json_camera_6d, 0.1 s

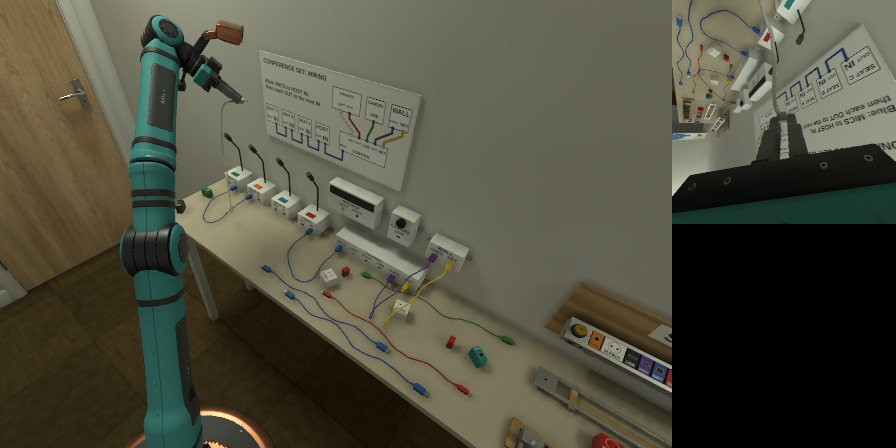R -296 -378 964, 69 45 57, -19 -65 74, 11. Base. Camera 880, 5 -76 -65
{"arm": {"position": [-0.296, -0.378, 0.964], "rotation": [-0.702, 0.615, 0.359, -0.187, -0.645, 0.741], "gripper": 0.011}, "base": [0.000, 0.000, 0.000]}

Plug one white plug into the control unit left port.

{"arm": {"position": [-0.295, -0.377, 0.963], "rotation": [-0.702, 0.615, 0.359, -0.187, -0.645, 0.741], "gripper": 0.000}, "base": [0.000, 0.000, 0.000]}
